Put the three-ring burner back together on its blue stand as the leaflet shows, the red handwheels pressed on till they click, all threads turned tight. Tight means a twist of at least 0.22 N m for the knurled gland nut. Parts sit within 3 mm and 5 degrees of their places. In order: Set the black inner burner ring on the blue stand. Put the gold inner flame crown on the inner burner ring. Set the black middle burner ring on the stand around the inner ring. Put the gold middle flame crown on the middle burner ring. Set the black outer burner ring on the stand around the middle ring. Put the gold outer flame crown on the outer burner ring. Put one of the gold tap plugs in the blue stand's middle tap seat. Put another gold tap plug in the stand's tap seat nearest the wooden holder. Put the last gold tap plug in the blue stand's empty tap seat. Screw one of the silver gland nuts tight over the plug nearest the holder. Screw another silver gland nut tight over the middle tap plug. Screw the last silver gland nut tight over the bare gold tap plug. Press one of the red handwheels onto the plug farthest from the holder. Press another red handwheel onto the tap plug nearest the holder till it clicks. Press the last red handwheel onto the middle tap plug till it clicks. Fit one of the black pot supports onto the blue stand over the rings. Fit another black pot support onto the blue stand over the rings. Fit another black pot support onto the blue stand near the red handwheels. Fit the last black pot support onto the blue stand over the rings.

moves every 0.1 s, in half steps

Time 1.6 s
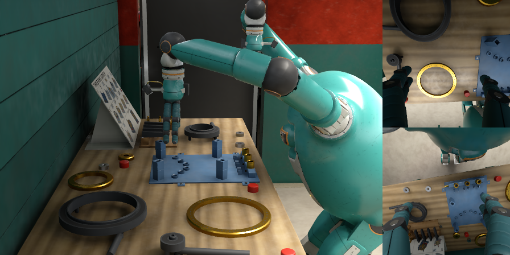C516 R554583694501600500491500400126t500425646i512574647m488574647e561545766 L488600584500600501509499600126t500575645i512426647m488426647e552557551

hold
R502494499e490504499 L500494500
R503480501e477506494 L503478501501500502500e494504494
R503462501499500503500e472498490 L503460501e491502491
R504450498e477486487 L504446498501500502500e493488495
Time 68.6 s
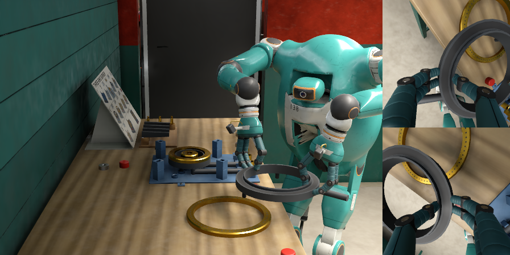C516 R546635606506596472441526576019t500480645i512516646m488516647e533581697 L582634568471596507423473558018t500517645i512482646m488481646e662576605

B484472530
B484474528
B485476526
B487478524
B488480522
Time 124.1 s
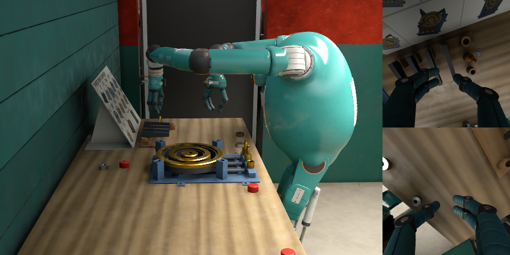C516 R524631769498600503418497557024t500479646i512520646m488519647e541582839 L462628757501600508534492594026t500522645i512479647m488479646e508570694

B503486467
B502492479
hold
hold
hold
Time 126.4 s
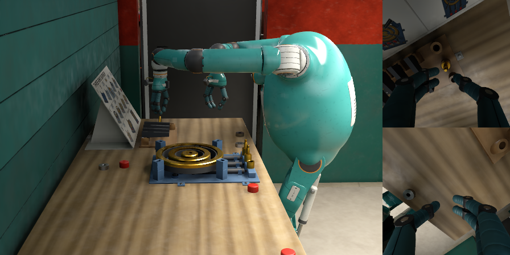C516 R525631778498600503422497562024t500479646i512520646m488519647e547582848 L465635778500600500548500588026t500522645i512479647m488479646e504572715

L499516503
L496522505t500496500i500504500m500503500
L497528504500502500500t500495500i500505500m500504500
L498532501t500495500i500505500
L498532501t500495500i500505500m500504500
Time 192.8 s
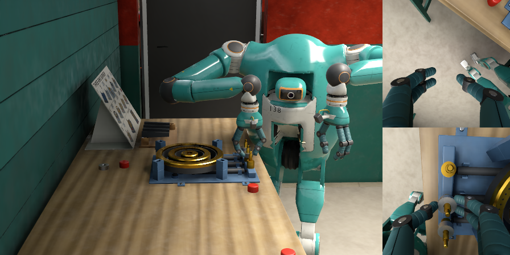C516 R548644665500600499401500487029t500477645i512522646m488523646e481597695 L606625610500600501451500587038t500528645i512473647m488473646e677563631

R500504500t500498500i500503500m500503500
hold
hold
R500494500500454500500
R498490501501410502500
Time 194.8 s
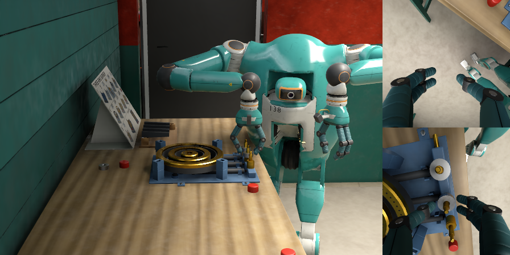C516 R548642665500600501600500501039t500471645i512527646m488527646e479583693 L606624610500600500451500587038t500528645i512473647m488473646e677563631

R499500498498390501500
R501500497499390503500
R502500499501390502500
R502500499501390502500
R500500500500390500500
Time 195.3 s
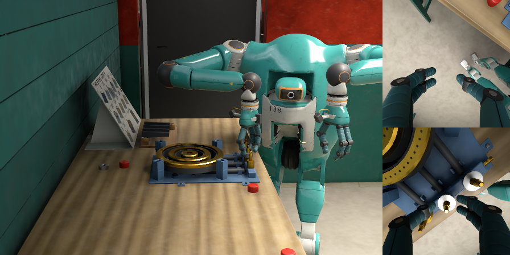C516 R548642664499600500552500585039t500471645i512527646m488527646e479580692 L606624610500600500451500587038t500528645i512473647m488473646e677563631

R502500499500390500500
R502500499500390500500
R502500499500388500500e501482497
R501500502499390503500t500503500i500496500m500496500
R501504502498390501500t500510500
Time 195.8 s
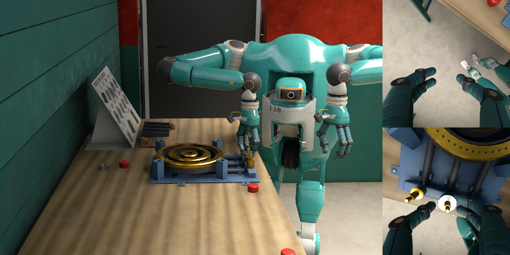C516 R548642664499600500455500589038t500472645i512527646m488527646e479577692 L606624610500600500451500587038t500528645i512473647m488473646e677562631

R501510502500396500500t500506500i500496500m500495500
R500512500500434500500t500504500i500496500m500496500
R500512500t500499500i500496500m500501500
R500508500500496500500t500505498i500497499m500497499
R500504500t500514495i500491497m500490497
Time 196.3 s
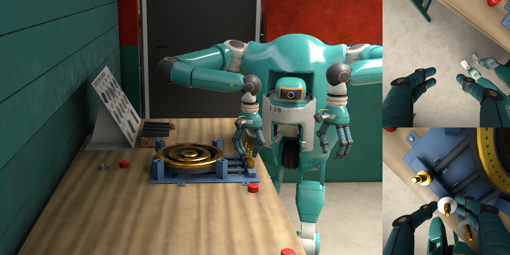C516 R548644665500600500418500557030t500476645i512523647m488524646e479577692 L606624610500600500451500587038t500528645i512473647m488473646e677563631

Rt500522492i500486495m500484495
Rt500517495i500489497m500487497
R500500500500508500500
R498500501500546500500i500489497
R497502499500586500500t500515494m500487496
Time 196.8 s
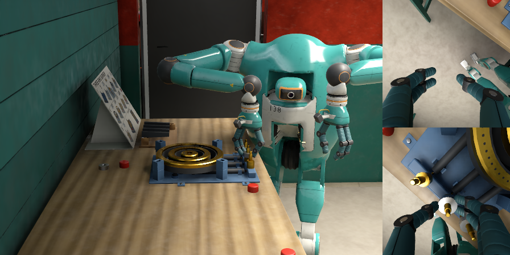C516 R548645664500600500421500562027t500479645i512523646m488523646e479578692 L606624610500600500451500587038t500528645i512473647m488473646e677563631

R498502501500604500500
R498502501500610500500t500518493i500487496m500486495
R498502501501610497500t500520492i500486496m500484495
R498502501499610498500t500523490i500484495m500483494
R498500501499610498500
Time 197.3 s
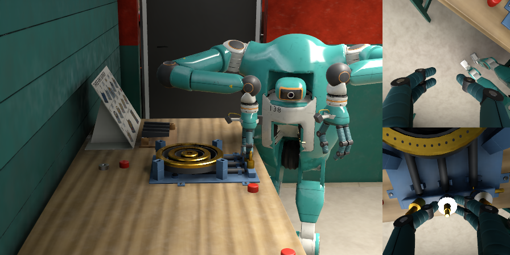C516 R548645664500600500506500600027t500478645i512522646m488522646e479581693 L606624610500600500451500587038t500528645i512473647m488473646e677563631

R500500500500610500500t500522490e499508503
R501502502502610499500
R501502502499610498500t500520492i500486496m500485495
R501500502499612498500t500516494i500489497m500487496
R501500502500610500500t500519493i500487496m500486496
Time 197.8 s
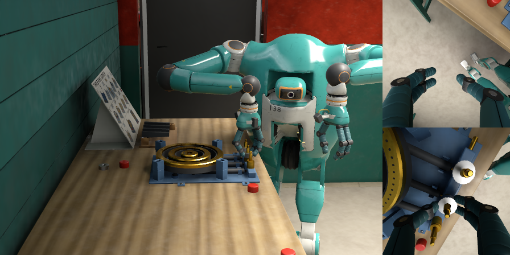C516 R547645665500600500592500538026t500479645i512522646m488522646e479585694 L606624610500600500451500587038t500528645i512473647m488473646e677562631

R501502502500610500500t500521491i500485495m500484494
R501502502499610498500t500522491i500484495m500483494
R502502499499610498500e498510501
R502500499500610500500
R502500499500610500500
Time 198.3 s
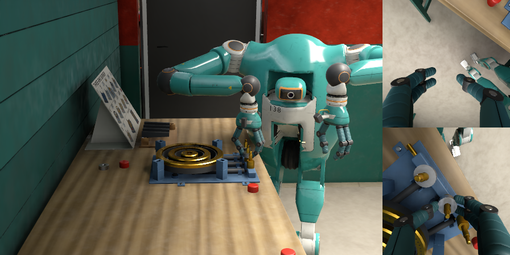C516 R548645665500600500587500451026t500479645i512522646m488522646e479588694 L606624610500600500451500587038t500528645i512473647m488473646e677563631

R502502499499612498500
R502502499499612498500
R502500499499610498500
R501502497500610500500
R501502497500610500500
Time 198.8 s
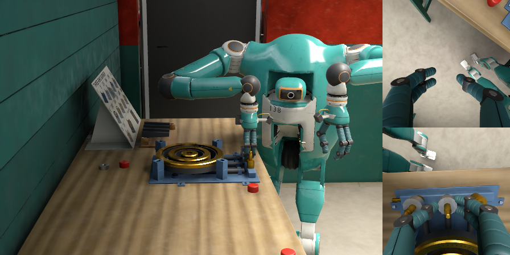C516 R548645665500600500494500400026t500479645i512522646m488522646e480593695 L606624610500600500451500587038t500528645i512473647m488473646e677563631

R499502498500610500500t500520492i500486496m500485495
R499502498499610498500t500522490i500485494m500483494
R499502498500612500500e503508501
R499502498500612500500t500517493i500488496m500487496e498488496
R499500498500610500500t500506498i500496499m500496499
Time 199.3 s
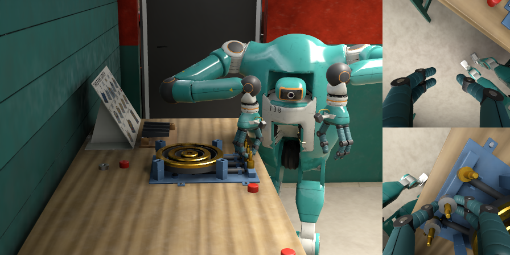C516 R549645665500600500412500452026t500479645i512522646m488522646e481596695 L606624610500600500451500587038t500528645i512473647m488473646e677563631

R497500499500602500500t500499500i500501500m500501500
R497502499500566500500t500498500i500502500m500502500
Rt500498500i500504500m500503500
R500500500500504500500t500497500i500504500m500504500
R500500500i500503500m500502500
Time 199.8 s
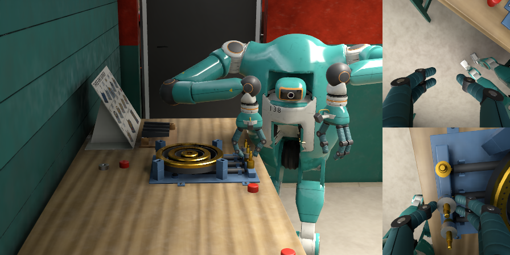C516 R548645665500600500400500500034t500474645i512525646m488525646e481598696 L606624610500600500451500587038t500528645i512473647m488473646e677563631

R500500500500492500500m500501500
R500496500500454500500t500499500m500501500
R500490500500414500500t500499500
R500488500500394500500t500499500e494468494
R501488502500390500500t500499500
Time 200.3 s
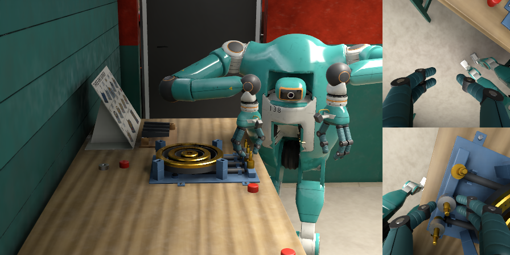C516 R548643665500600500413500450037t500472645i512527646m488527646e480594695 L606624610500600500451500587038t500528645i512473647m488473646e677563631

R498492501498390501500
R498498501500390500500
R498500501501390502500
R500500500501390502500
R500500500500390500500
